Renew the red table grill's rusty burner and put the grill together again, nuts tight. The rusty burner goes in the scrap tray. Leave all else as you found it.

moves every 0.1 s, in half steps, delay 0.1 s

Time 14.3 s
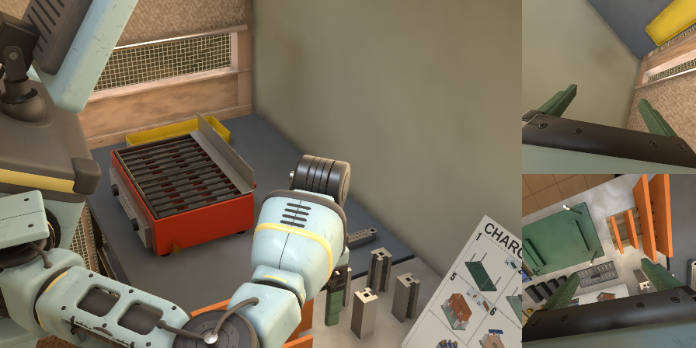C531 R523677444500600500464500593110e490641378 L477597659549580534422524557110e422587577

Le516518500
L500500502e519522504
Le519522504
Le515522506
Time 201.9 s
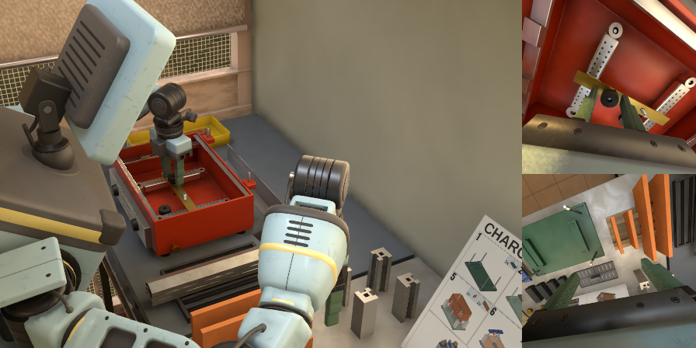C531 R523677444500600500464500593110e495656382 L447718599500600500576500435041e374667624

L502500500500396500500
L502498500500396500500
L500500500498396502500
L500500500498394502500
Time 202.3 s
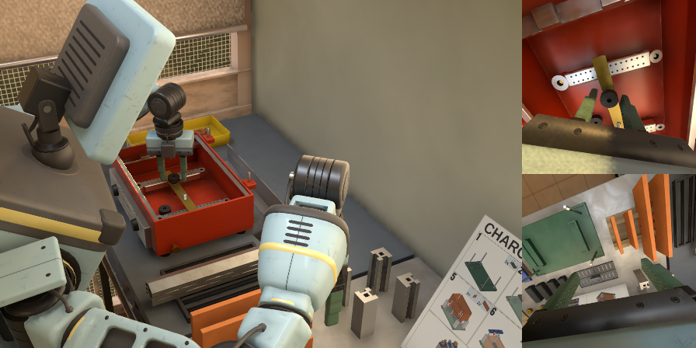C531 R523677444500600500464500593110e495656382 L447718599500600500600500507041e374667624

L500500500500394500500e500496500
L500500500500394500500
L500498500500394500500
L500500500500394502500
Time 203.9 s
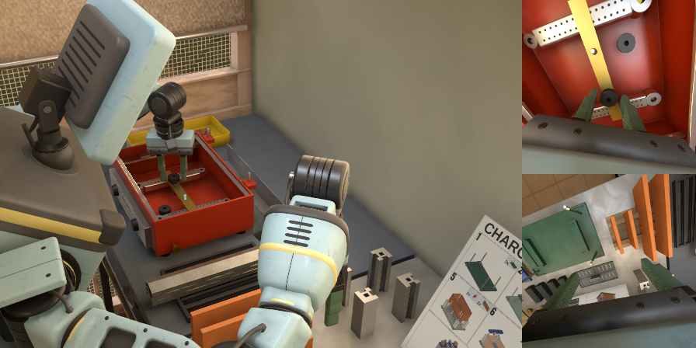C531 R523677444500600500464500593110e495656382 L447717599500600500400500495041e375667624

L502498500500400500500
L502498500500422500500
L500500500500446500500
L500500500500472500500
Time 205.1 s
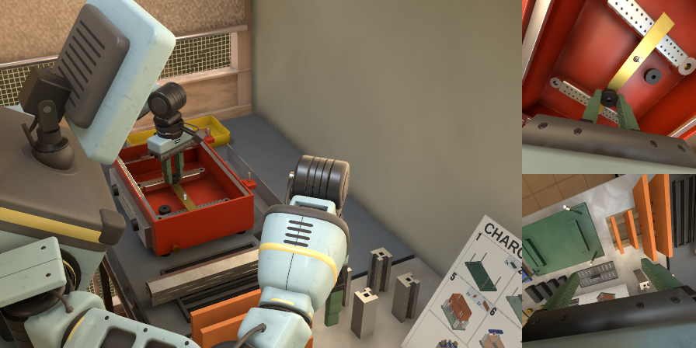C531 R523677444500600500464500593110e495656382 L447717599500600500436500423027e375666624

L500500500500538500500
L500500500500566500500
L500500500500592500500
L500500502500602500500e502496500
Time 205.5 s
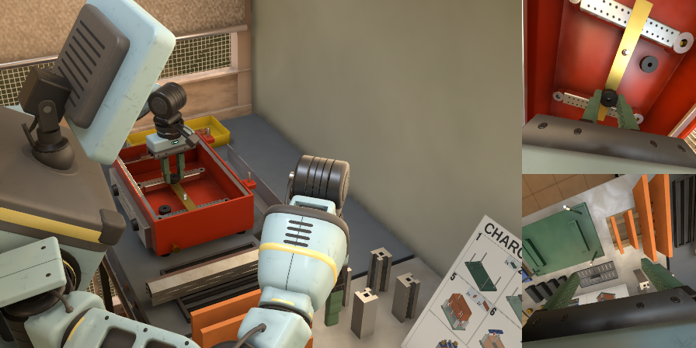C531 R523677444500600500464500593110e495656382 L447717599500600500412500452027e375667624

L500500502500604500500
L500500502502604498500
L500500502502606498500
L500500502500606498500
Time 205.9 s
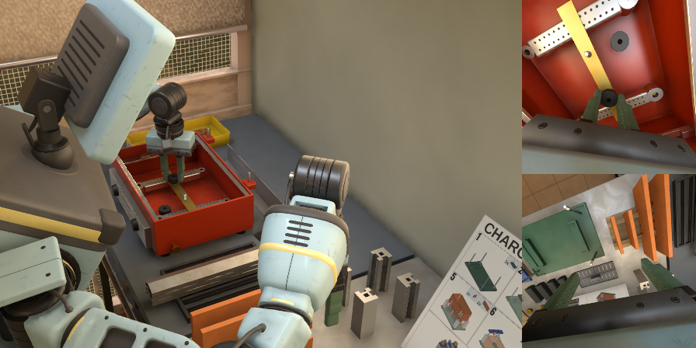C531 R523677444500600500464500593110e495655382 L447717599500600500404500527027e375667624

L502500502500606498500e502496500
L502500502500606498500
L502500502500604498500
L502500500500606498500
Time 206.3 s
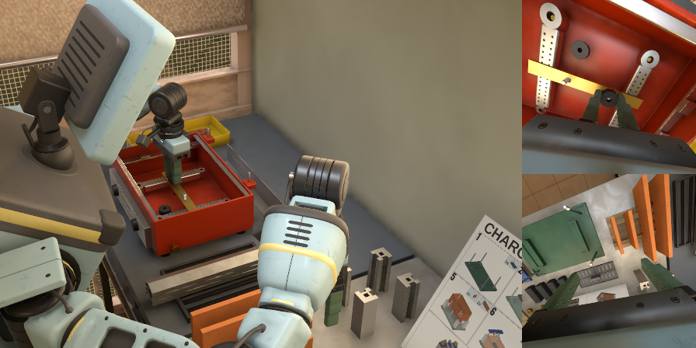C531 R523677444500600500464500593110e495656382 L447718599499600500450500587027e375666624

L502500500500606498500
L502502500500606498500e498496500
L502502500500606498500
L502502500498604498500
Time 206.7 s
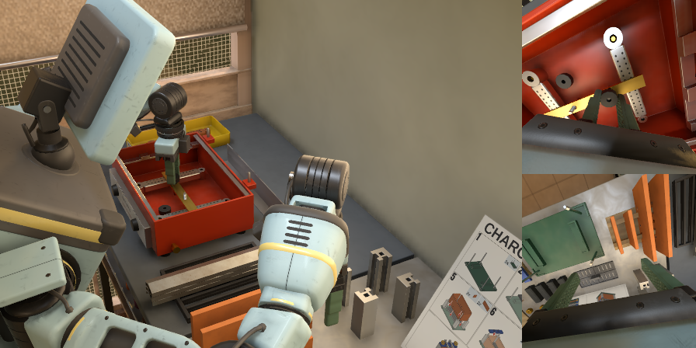C531 R523677444500600500464500593110e495656382 L447718599499600500526500597027e375667624

L502502500498604498500
L502502500498606498500
L502502500498606498500e496496501
L502502498498606498500
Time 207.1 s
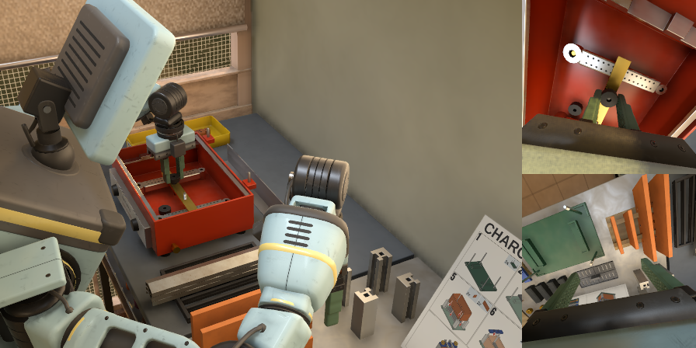C531 R523677444500600500464500593110e495656382 L447718599499600501586500551027e375667624

L502502498498606498500
L502502498498606498500
L500502498498604500500
L500502498498604500500
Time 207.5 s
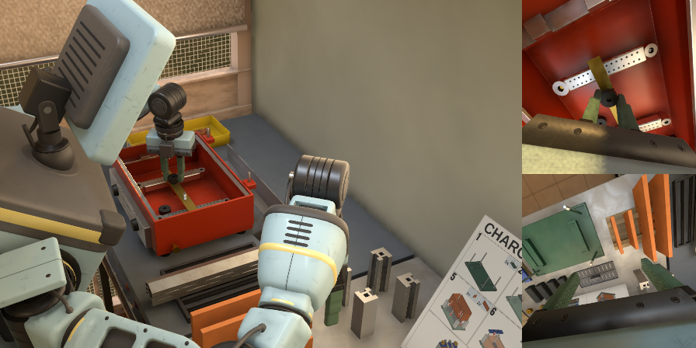C531 R523677444500600500464500593110e495656382 L447718599500600501597500476027e375667624

L500502498498606500500e498494500
L500502498498606500500
L500502498498606500500
L500502498498606500500
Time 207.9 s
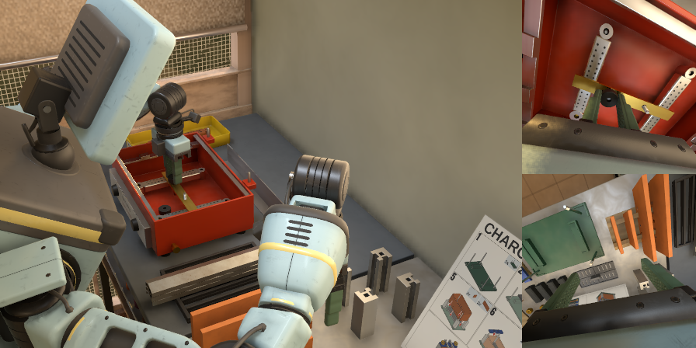C531 R523677444500600500464500593110e495656382 L447718599500600500553500415027e375666624

L500502500500602500500
L500502500500580500500
L500504500500554500500
L500502500500526500500
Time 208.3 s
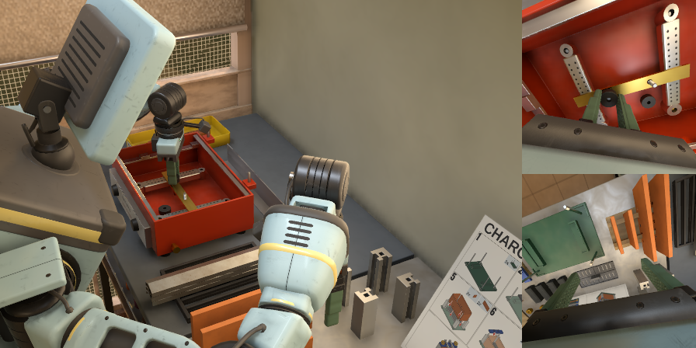C531 R523677444500600500464500593110e495656382 L447718599500600500490500401027e375667624

hold
hold
L500502500500500500514
hold
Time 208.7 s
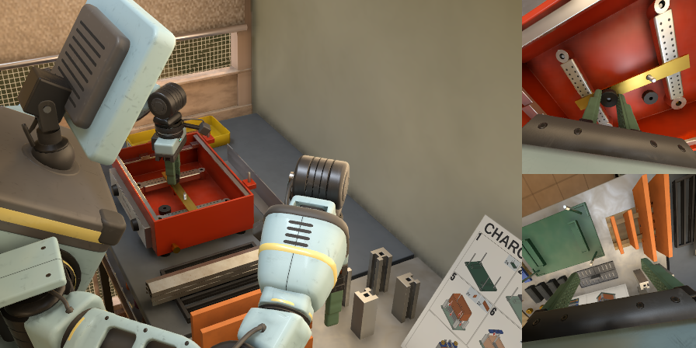C531 R523677444500600500464500593110e495656382 L447718599500600500483500402030e375667624

L500502500
hold
L500500500500498500500
L500500500500482500500
L500500500500462500500e502492500
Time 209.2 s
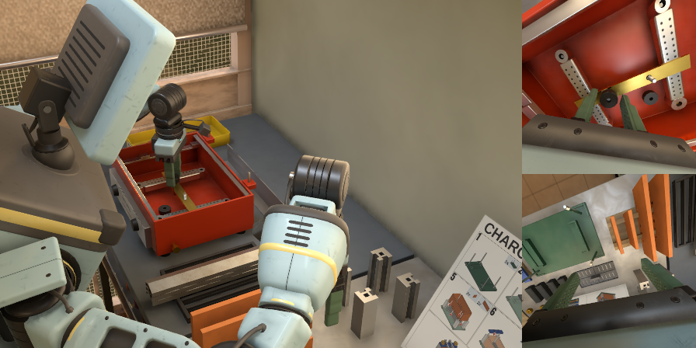C531 R523677444500600500464500593110e495656382 L447718599500600500483500401041e375667624

L500500500500434500500
L500498500498410500500
L498500500498398500500
L500500502500394502500
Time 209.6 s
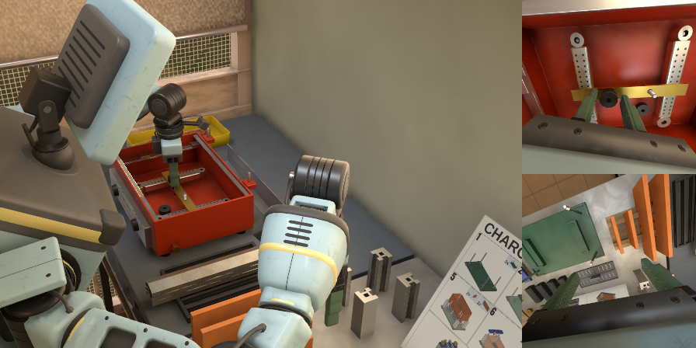C531 R523677444500600500464500593110e495656382 L447718599500600500528500404041e374667624

L500500500500394502500
L500500500500394500500e500496500
L500500500500394500500
L500498500500396500500
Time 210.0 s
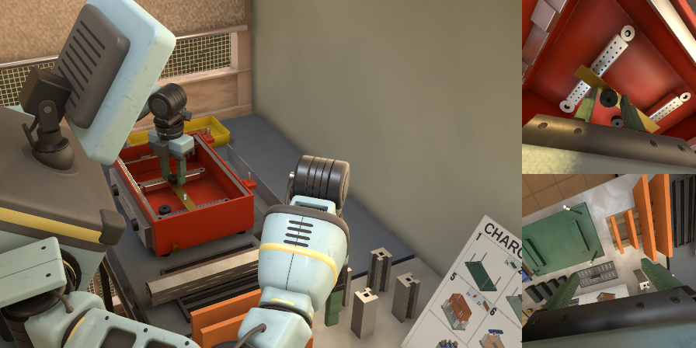C531 R523677444500600500464500593110e495656382 L447718599500600500588500452041e374667624

L500500500500396500500
L500500500500396500500
L500500500498394502500e504498499
L500500500498394500500
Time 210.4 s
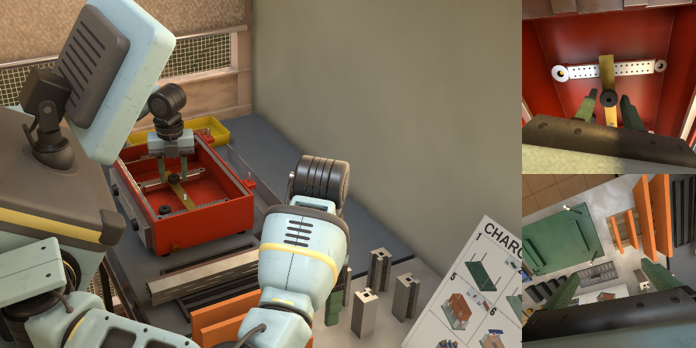C531 R523677444500600500464500593110e495656382 L447718599500600500596500527041e374667624

L500500500500394500500
L500500500500396500500
L500500500500394500500e504494499
L500500500498394502500
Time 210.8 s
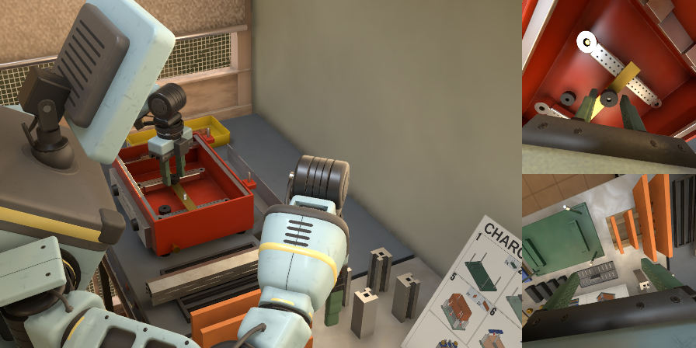C531 R523677444500600500464500593110e495655382 L447718599500600500550500587041e374667624

L500498500498396500500
L500500500500396500500
L500500500500394500500
L500500500500394500500
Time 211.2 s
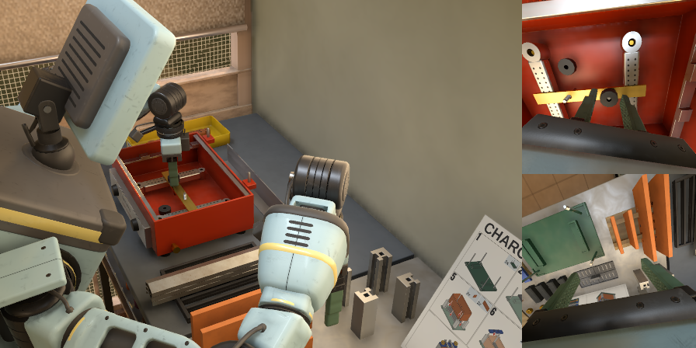C531 R523677444500600500464500593110e495656382 L447718599500600500475500597041e374667624

L500500500500396500500e502494500
L500500500498396500500
L500498500498394500500
L500500500500394502500
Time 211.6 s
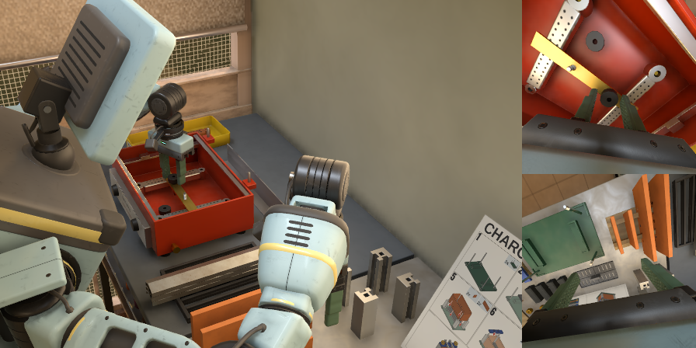C531 R523677444500600500464500593110e495656382 L447718599500600500414500551041e374666624

L500500500500396502500
L500500500500396500500
L500500500500394500500e500496500
L500500500500400500500
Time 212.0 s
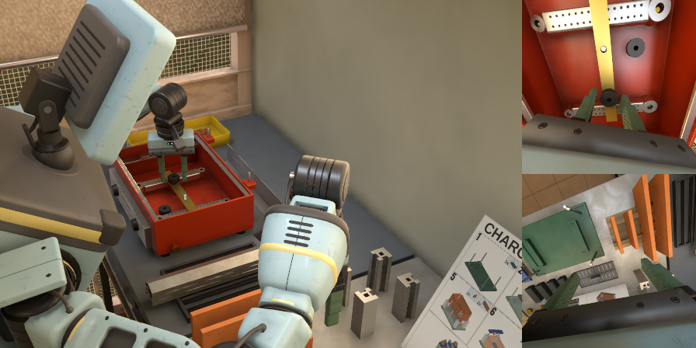C531 R523677444500600500464500593110e495656382 L447718599500600500403500476041e375667624

L500500500500422500500
L500500500500446500500
L500500500500472500500
hold
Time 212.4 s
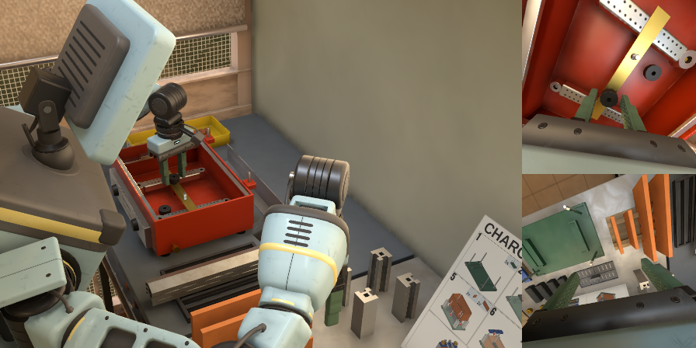C531 R523677444500600500464500593110e495656382 L447718599500600500433500426041e375667624

hold
L500500500500500500460
hold
hold
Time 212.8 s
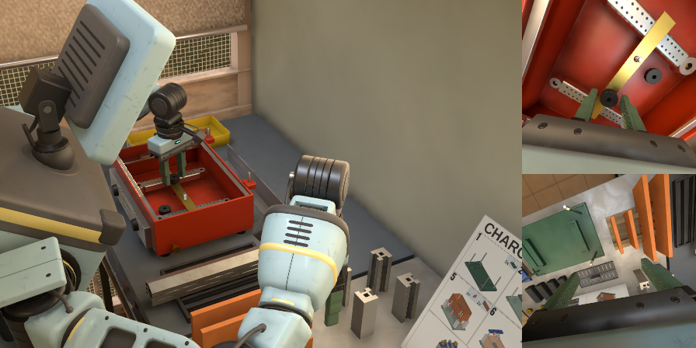C531 R523677444500600500464500593110e495656382 L447718599500600500436500423036e375667624

hold
L500500500500504500500
L500500500500518500500
L500500500500538500500
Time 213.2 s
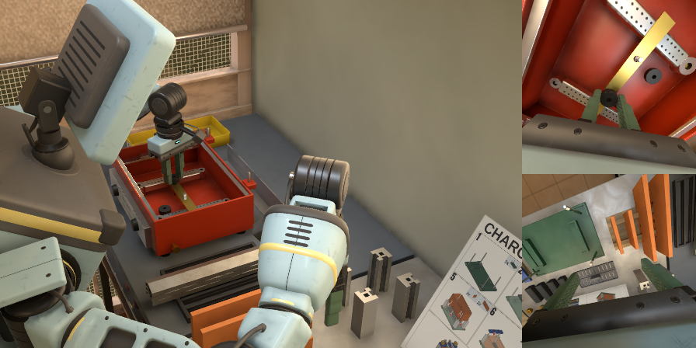C531 R523677444500600500464500593110e495656382 L447718599500600500435500424029e375667624

L500500500500566500500
L500500500500590500500e500496500
L500500500500604500500
L500500500500606498500
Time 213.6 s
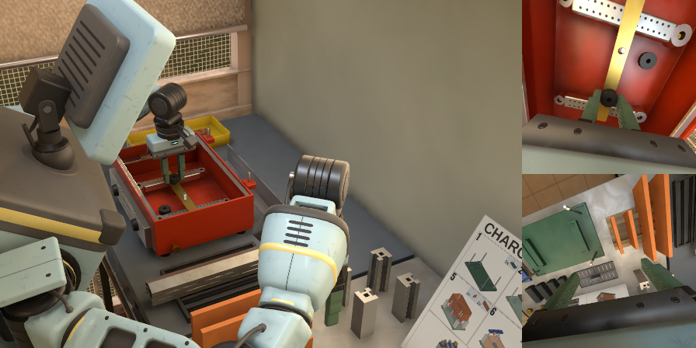C531 R523677444500600500464500593110e495655382 L447718599500600500408500460029e375667624

L500500500500604498500
L500500500500604498500
L500502500500606498500e498496500
L500502500500606498500
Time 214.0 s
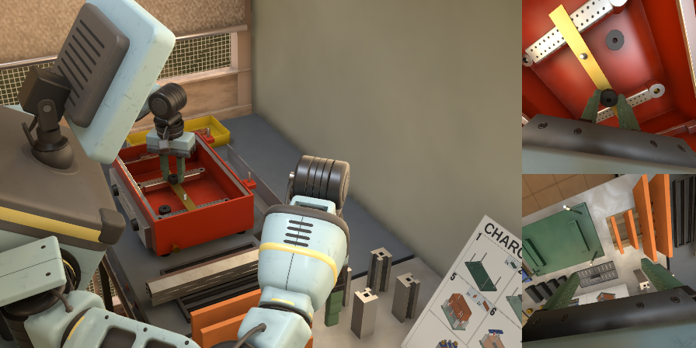C531 R523677444500600500464500593110e495655382 L447718599500600500407500535029e375667624

L502502500500606498500
L502502500500606498500
L502502500500606498500
L502502500500606498500e498496500
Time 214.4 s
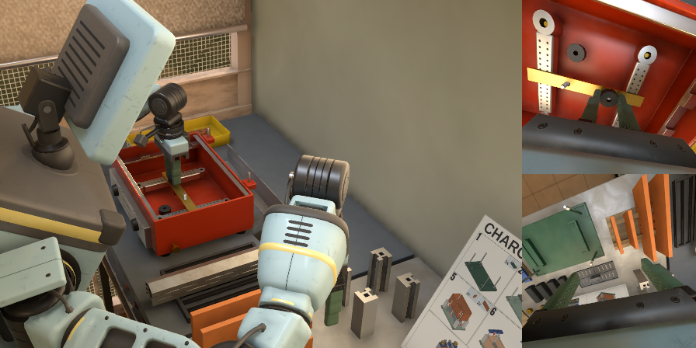C531 R523677444500600500464500593110e495656382 L447718599499600500459500591029e375667624

L502502500500604498500
L502502500498604498500
L502502500498606498500
L502502500498606498500
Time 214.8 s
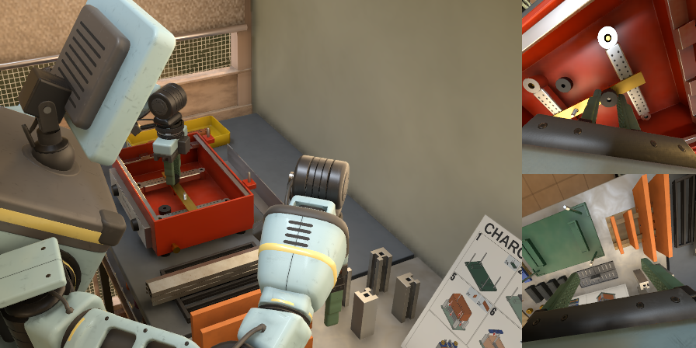C531 R523677444500600500464500593110e495656382 L447718599499600500534500594029e375667624

L502502500498606498500e496494501
L502502500498606498500
L502502500498606498500
L502502500498604500500
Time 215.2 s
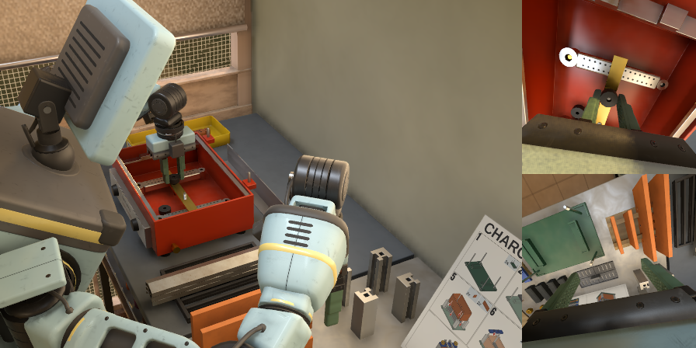C531 R523677444500600500464500593110e495656382 L447718599500600501591500542029e375666624

L500502498498604500500
L500502498498604500500
L500504498498606500500
L500504500498606500500e498496500
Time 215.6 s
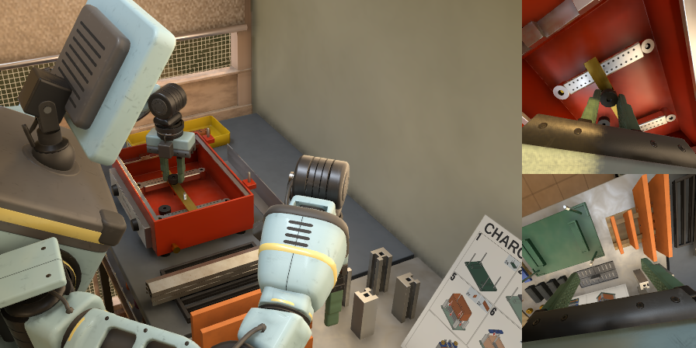C531 R523677444500600500464500593110e495656382 L447718599500600500594500467029e375667624

L500504500500606500500
L500504500500606500500
L500504500500604500500
L500504500500602500500
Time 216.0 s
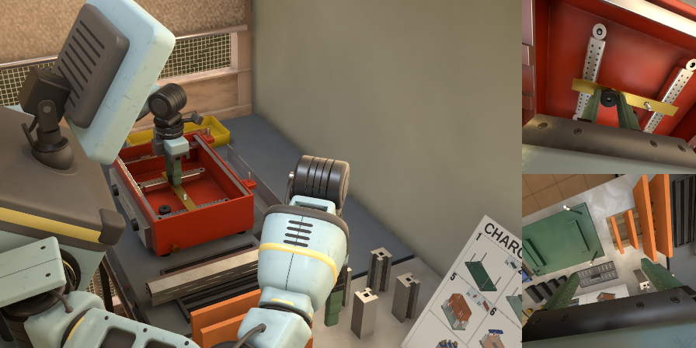C531 R523677444500600500464500593110e495656382 L447718599500600500544500410029e375667624

L500504500500580500500
L500504500500552500500
L500504500500526500500
L500504500500510500500
